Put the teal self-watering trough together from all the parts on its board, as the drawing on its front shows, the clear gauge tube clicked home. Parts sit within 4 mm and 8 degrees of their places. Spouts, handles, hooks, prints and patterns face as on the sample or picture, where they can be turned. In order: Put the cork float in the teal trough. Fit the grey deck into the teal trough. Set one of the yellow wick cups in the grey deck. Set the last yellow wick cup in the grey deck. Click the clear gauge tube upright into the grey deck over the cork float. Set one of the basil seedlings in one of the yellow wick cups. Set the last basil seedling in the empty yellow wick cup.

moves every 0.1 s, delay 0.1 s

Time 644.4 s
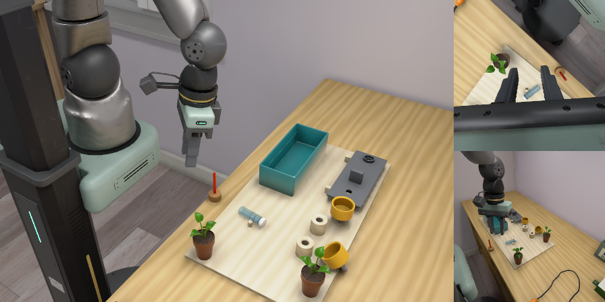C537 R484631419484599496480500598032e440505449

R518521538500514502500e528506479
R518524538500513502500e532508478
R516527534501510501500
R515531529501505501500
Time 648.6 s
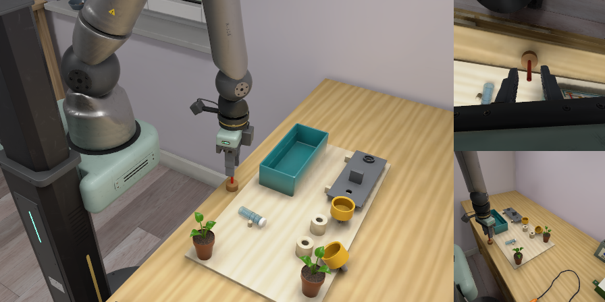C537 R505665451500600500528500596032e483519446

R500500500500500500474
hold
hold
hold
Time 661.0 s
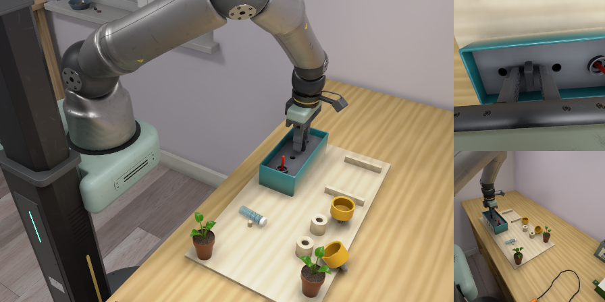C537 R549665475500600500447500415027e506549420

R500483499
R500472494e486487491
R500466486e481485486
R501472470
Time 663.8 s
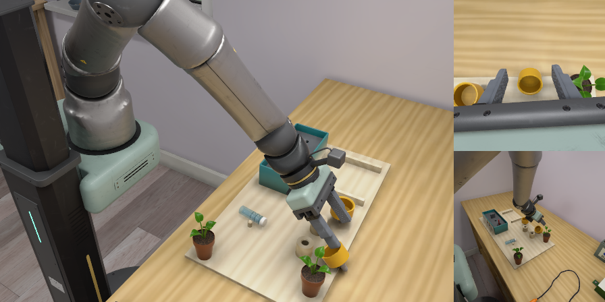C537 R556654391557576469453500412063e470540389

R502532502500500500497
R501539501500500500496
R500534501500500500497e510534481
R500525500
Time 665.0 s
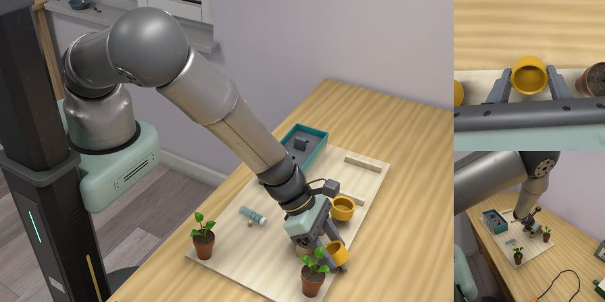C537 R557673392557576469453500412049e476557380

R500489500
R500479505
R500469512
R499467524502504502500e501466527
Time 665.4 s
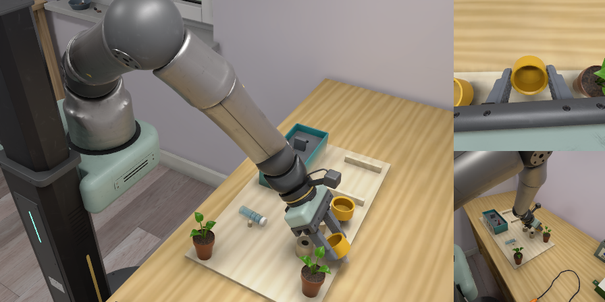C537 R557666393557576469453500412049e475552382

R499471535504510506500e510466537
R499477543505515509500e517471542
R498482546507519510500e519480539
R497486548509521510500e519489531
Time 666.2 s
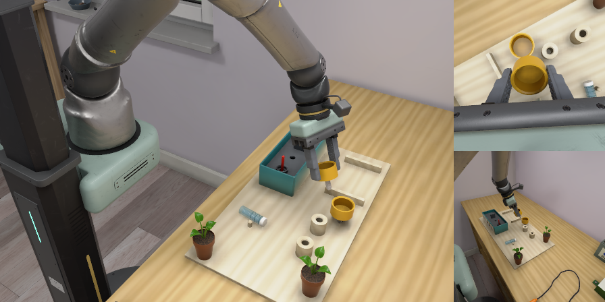C537 R555650428524592468419501442049e486535408

R498492552512521506500e516508510
R499492552513521505500e515508510
R499493552513521504500e513508509
R500494553513520502500e513507510
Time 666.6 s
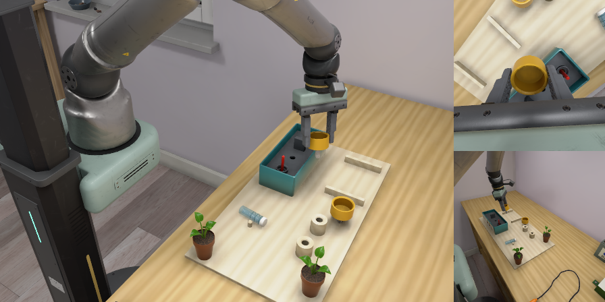C537 R554646454504598483403500475049e494538413

R500497553513519502500e513507511
R501502550510516501500e515508513
R501511545506510500500
R501516533503504500500
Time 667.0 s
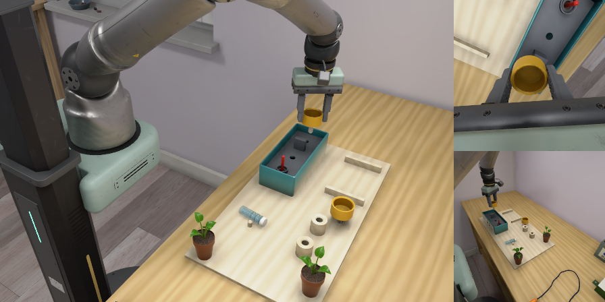C537 R554646477500600499400500501049e500542419

R500517516
R500512505501500500500
R500505501
hold
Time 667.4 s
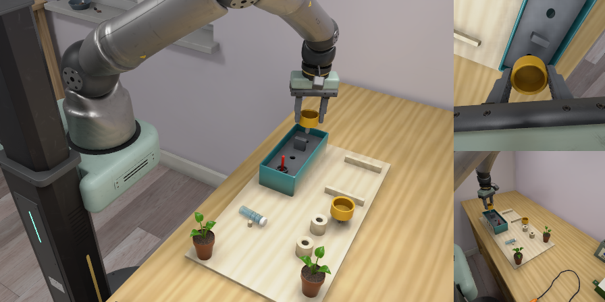C537 R554652484500600501400500503049e505546424

hold
hold
R500504500
R500509500
R500516500
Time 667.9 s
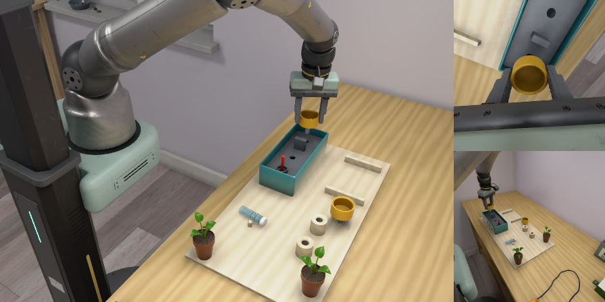C537 R554652484500600501400500503049e506546424

R500521500
R500523500e508513501
R500522500e508513501
R500516500e506509501
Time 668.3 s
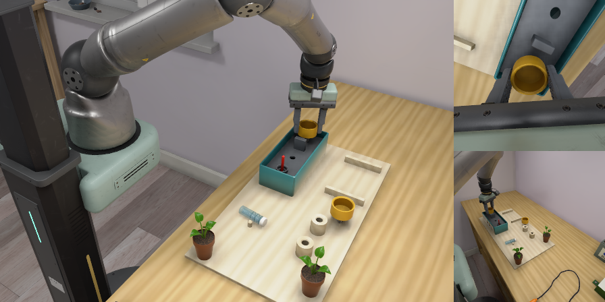C537 R554661484500600501400500503049e509551425

R500510500e504505501
R500505499e502503501
R500502500e500501500
hold
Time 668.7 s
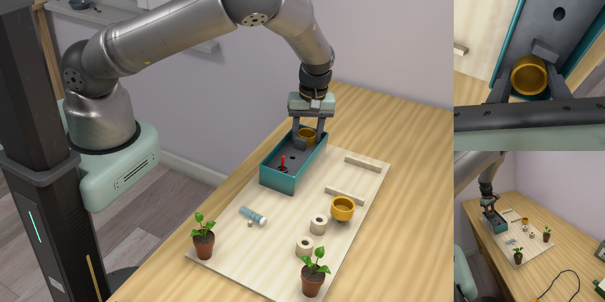C537 R554666484500600501400500503049e511553425

hold
R500500500500500500506
hold
hold
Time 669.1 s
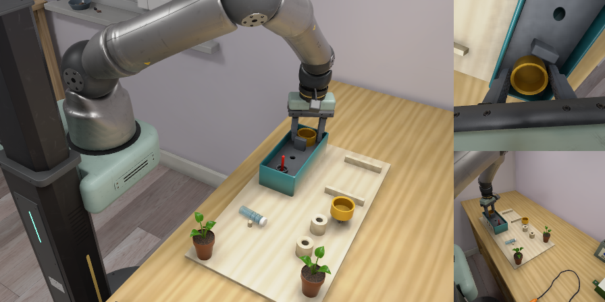C537 R554666484500600501400500503055e511553425

R500500500
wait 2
R500492500
R500483499
R501471495
R502464488500501500500e483481489
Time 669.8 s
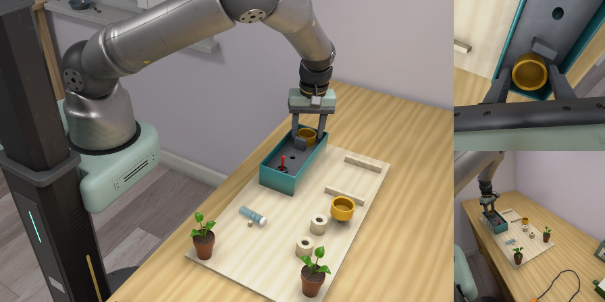C537 R554662484500600501400500503055e509551425

R505472471500503500500e482486480
R508486454500505500500e482493473
R509496445499506500500e483498472
R509500445499507500509
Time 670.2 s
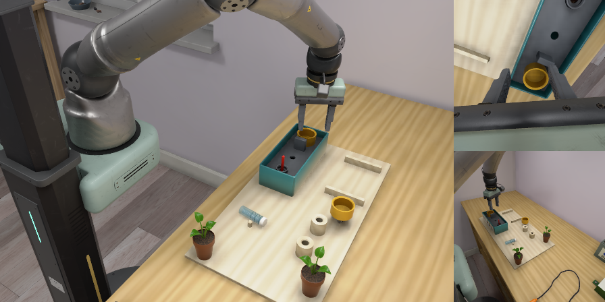C537 R557651471500600501400500507055e501545417

R509502445500508500500
R509503445500508500500
R509503445499508500500e489506477
R509503446499508500500
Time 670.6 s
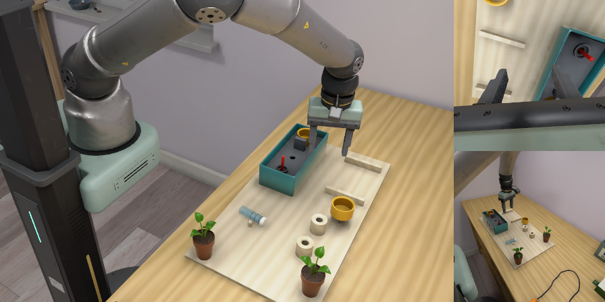C537 R560651447500600501402500519064e495545406

R509506449500506500500
R508510455500505500500
R505512470
R502512485
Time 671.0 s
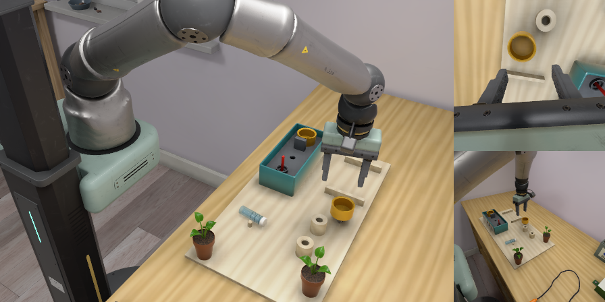C537 R564654425500600500404500528064e491550397

R501508494
hold
hold
hold
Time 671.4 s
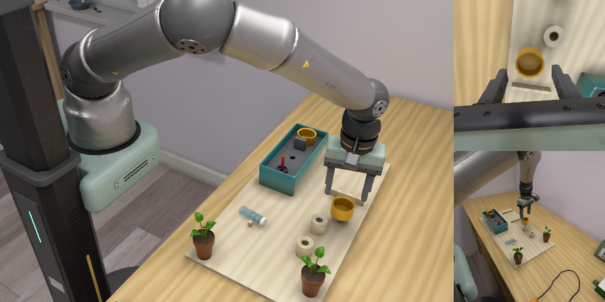C537 R565658420500600500404500529064e491552395

hold
R500506500
R500512500500500500497e504509497
R500518500
R500521499
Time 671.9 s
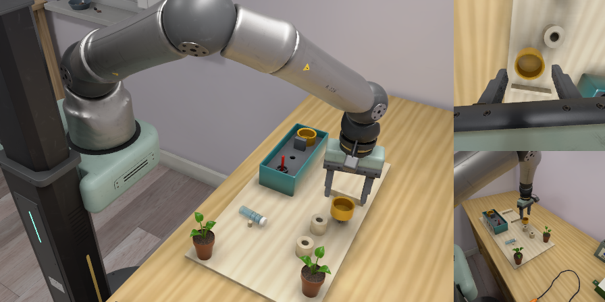C537 R565660420500600500404500529064e492554395

R500518500500500500497
R500512500
R500505500500500500497
hold
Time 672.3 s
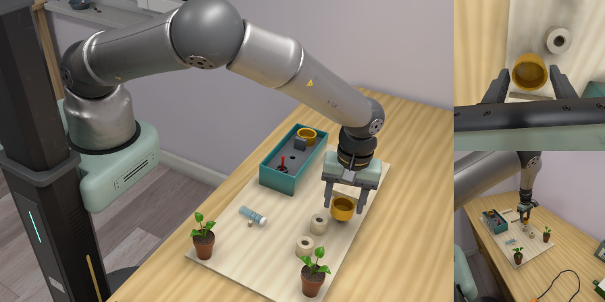C537 R565667420500600500404500529058e495558395

R500500500500500500497
hold
R500500500500500500497
R500500500
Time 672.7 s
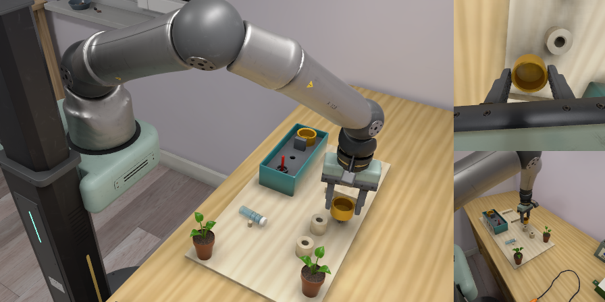C537 R565668420500600500404500529052e495558394

R500500500500500500497
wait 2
R499493500
R498485503
R494477513500499500500
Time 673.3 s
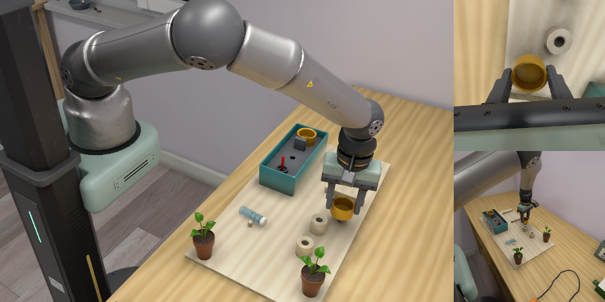C537 R565667420500600500404500529049e494557395

R490472523500498500500e491479508
R485473533500495500500e491478510
R481477540500492500500e493479513
R480481544500491500500e496480515
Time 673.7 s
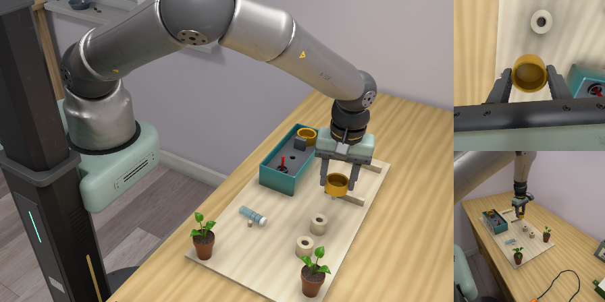C537 R561657428500600500404500526049e491548398

R479484545500491501500e499483517
R479487546500491501500e500485518
R479490546500491500500e501487518
R480495543500493500500e504491517
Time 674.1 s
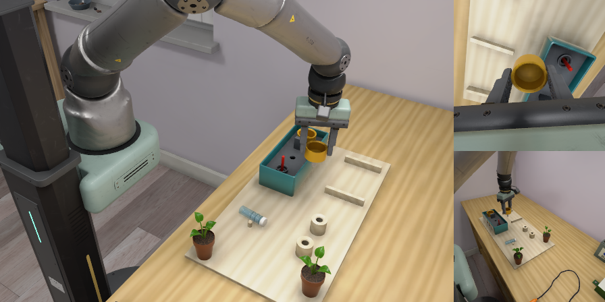C537 R551649450500600500401500511049e490540406

R483502538501495500500
R489508525
R494511511
R498508503
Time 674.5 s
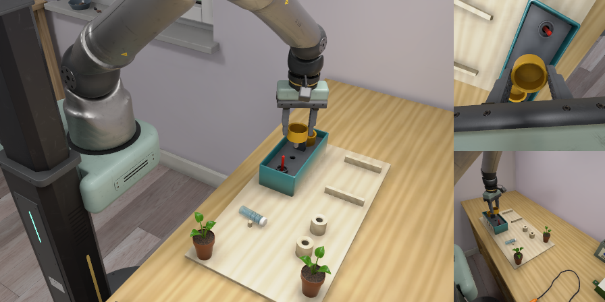C537 R544649466501600500400501503049e492538413

hold
hold
hold
R500504500
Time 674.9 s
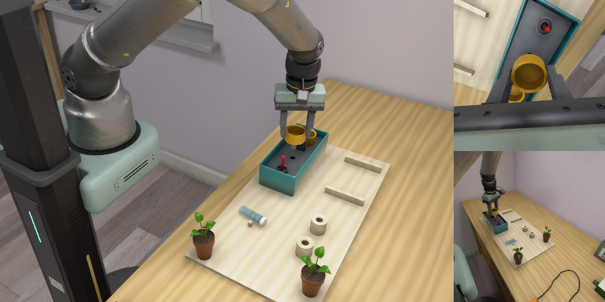C537 R543651466500600500400500503049e493538413

R500509500
R500516500
R500521500
R500522500
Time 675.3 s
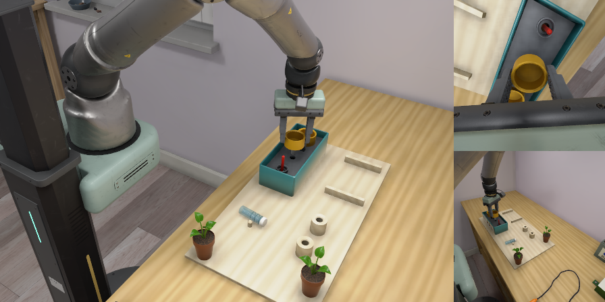C537 R543656466500600500400500503049e495540413

R500521500
R500517500e509511499
R500511500
R500505499
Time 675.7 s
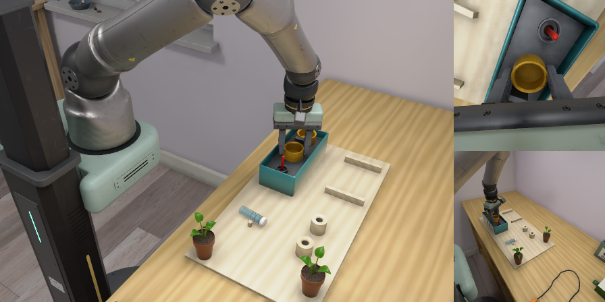C537 R543664467500600500400500503049e500545414

R500501500
hold
hold
R500501500500500500506
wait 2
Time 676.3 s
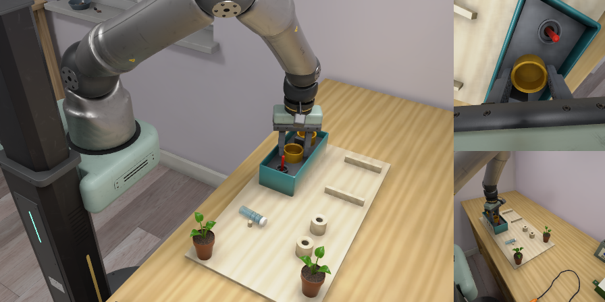C537 R543665466500600500400500503049e501546414

hold
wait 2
R500492500
R500484499
R498473495
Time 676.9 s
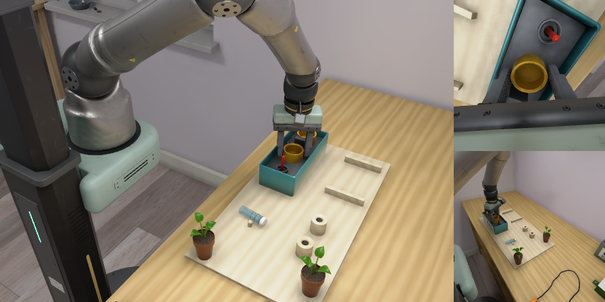C537 R543664467500600500400500504055e500545414

R496466489
R490473473e471483482
R484487459501498501500e468490472
R483497456507492501500e465502459
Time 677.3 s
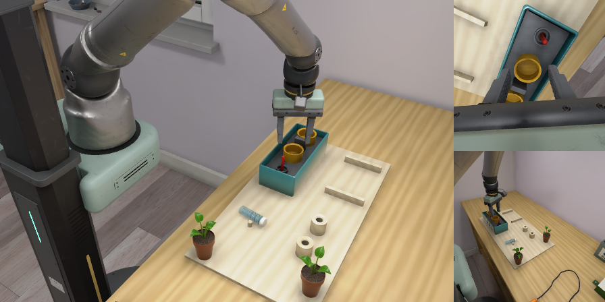C537 R541652460501600500400501503055e490537410

R484502462514485501497e465519446
R485505468519479503500e466538436
R485505473522476505500e470554437
R486505474523475507497e476561447
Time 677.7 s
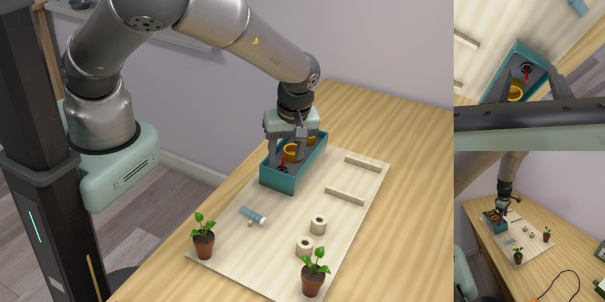C537 R534652443496598518402499482052e475545387

R485504474522474509500e485560461
R484504474521473511497
R483505473520474513500
R483508472517477513497
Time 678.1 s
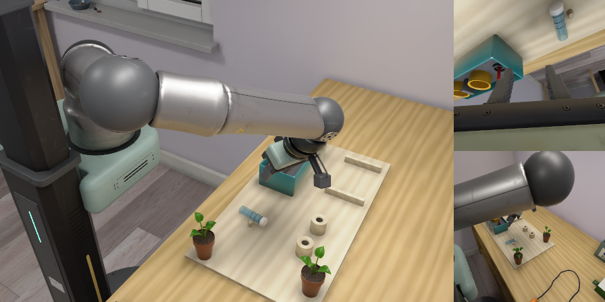C537 R527653431471585544416499446046e468571369

R485510473513480512500
R490512481507488508497
R495513490
R498508496499499501497
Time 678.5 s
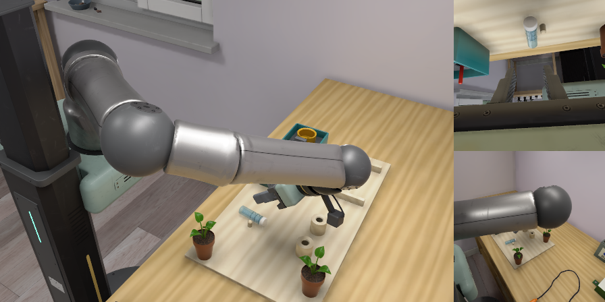C537 R521657420445568548434501425040e472585368

R500503499499499500500
hold
hold
R501505500
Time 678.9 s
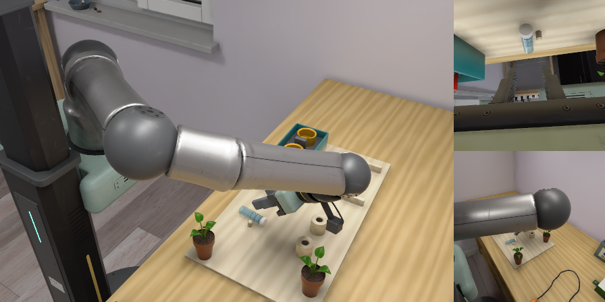C537 R520659419444568547435500424037e473586368

R501511500
R500519499e502514499
R500526500500500500495e503520499
R500527500
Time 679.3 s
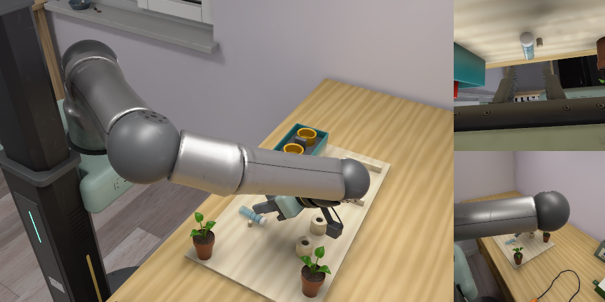C537 R520664419444568547435500424037e473589368

R500523500500501500495
R500517500
R500511500500500500495
R500505500
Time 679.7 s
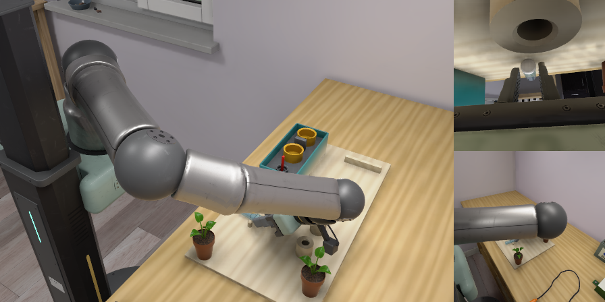C537 R520674419444568548435500424027e475595368

R500502500500500499495
hold
hold
R501493501
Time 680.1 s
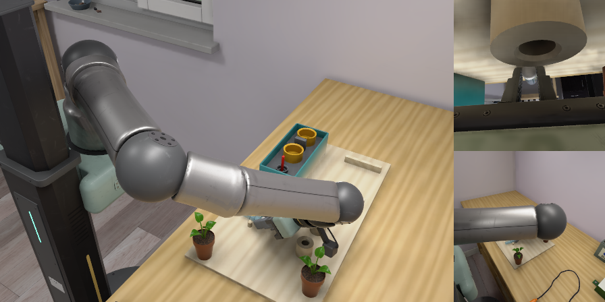C537 R520676419445568548435500424020e475596368

R501486503498500499495
R503482507493502492500
R506482510486505485500e484463497
R508484510480507480500e482453500
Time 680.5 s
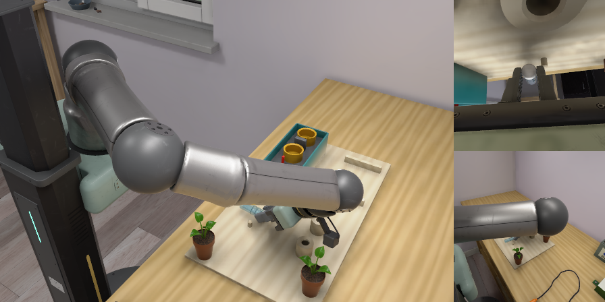C537 R521671421449573545434500425020e473590368

R509487510477508476500e485445507
R510488509475508475500e491439516
R509487509474508476500e501437528
R509487509473508478500e511437539
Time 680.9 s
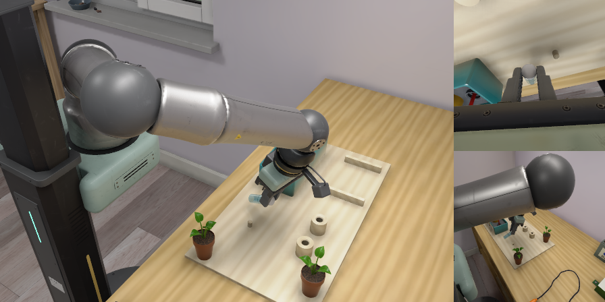C537 R525665425482597519426499433020e468566371

R508486509472509479500e521444548
R509485509471509479500e530457553
R508484509471509480500e538473554
R508481510471509481500e545487554
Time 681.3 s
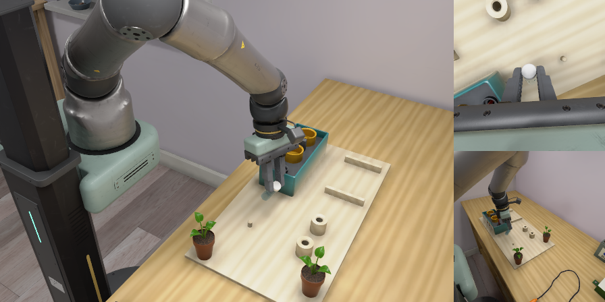C537 R528658429515596476418499443020e476542391

R509478514472508483500e546497554
R509472525482505489500e531496546
R508469535492502496500e512490534
R507471537498501499500e505490526
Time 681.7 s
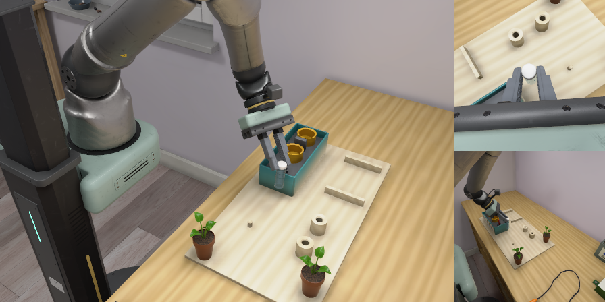C537 R532650435531576443412500452020e493538413

R508478536e505493522
R506490526e508499515
R503501515
R501504506
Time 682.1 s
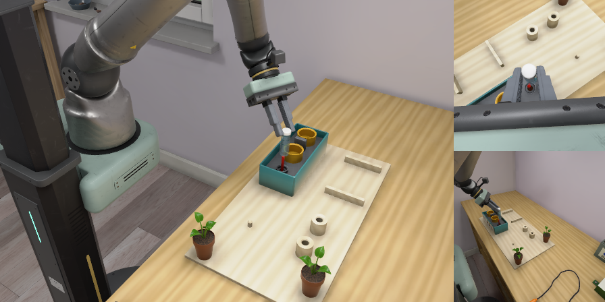C537 R535639452532574440412500453020e496535423

hold
hold
hold
R500505501
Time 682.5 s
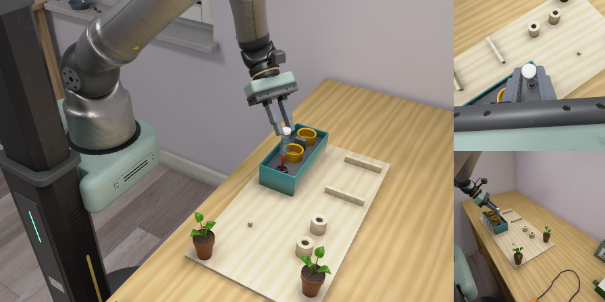C537 R535640453532574440412500453020e497536424

R500511501
R500517501
R500522500e515517500
R500521500e514518499
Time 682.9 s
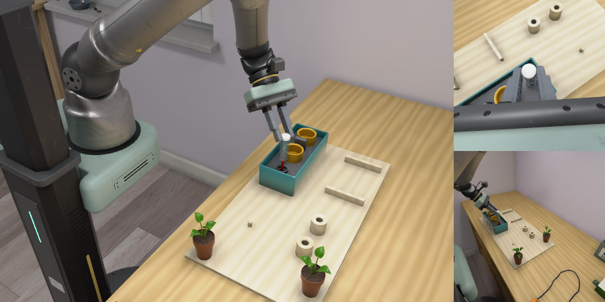C537 R535646454532574440412500453020e500539425

R500517499
R500512500
R500509500
R500505500
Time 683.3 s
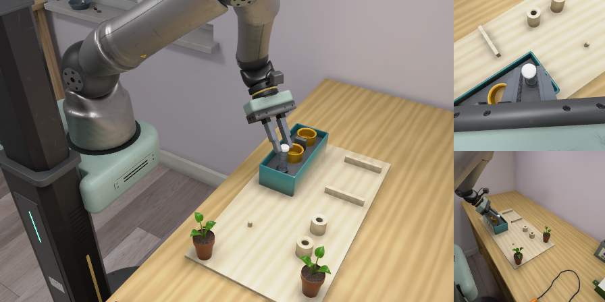C537 R535653453532574440412500453020e505545425

R500501500
hold
hold
R500503500
R500507500501500501500
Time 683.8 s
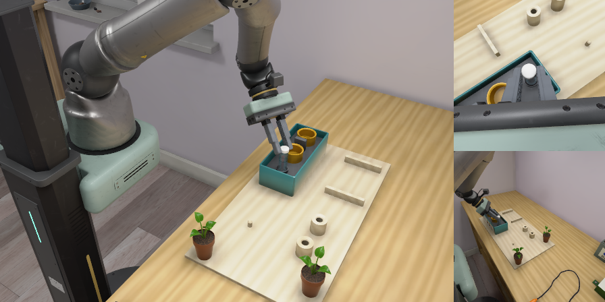C537 R535653453532574440412500453020e506546425

R500509500
R500512500502500501500
hold
R500511500
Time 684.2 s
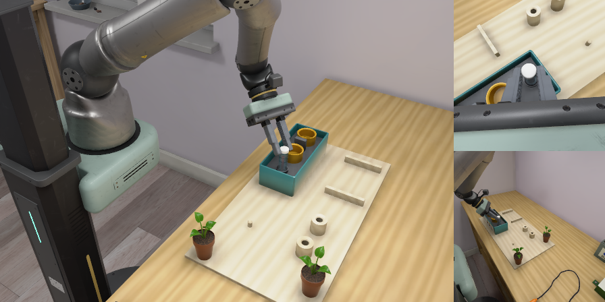C537 R535654453532573440412501453021e507547426

hold
R500510500
R500509500
R500504500
R500500500501500501516
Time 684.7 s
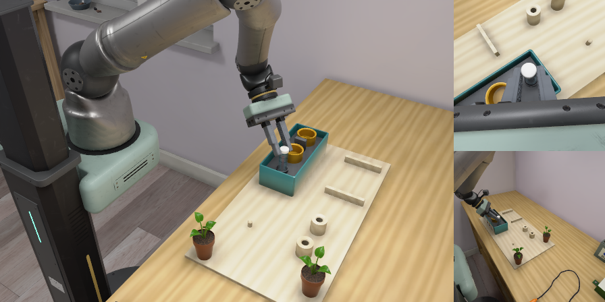C537 R535655453532573440412500453020e507547426

R500499500
Re500501496
hold
hold
